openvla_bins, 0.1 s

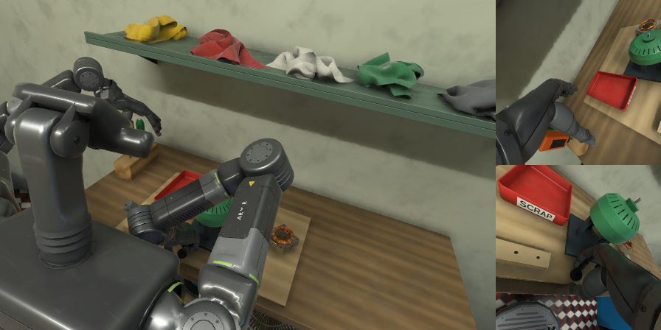R -194 251 818, -11 82 56, 66 -36 66, 36, tips 15 22 124, 23 71 125, 6 74 125, -10 40 66, -21 39 59. L -339 -93 885, -11 82 56, -83 24 -51, 96, tips 15 12 123, 21 -106 124, 4 -106 125, -13 -107 122, -28 -104 102. Base. Camera 711, 11 -82 -56

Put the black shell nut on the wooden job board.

129 120 123 128 128 128 107 128 127 128 128 130 128 128 128 128 128 128 128 128 128 128 128 128 128 128 128 128 255 128 128 128 128 128 128 128 128 128 128 128 128 128 128 128 128 128 128
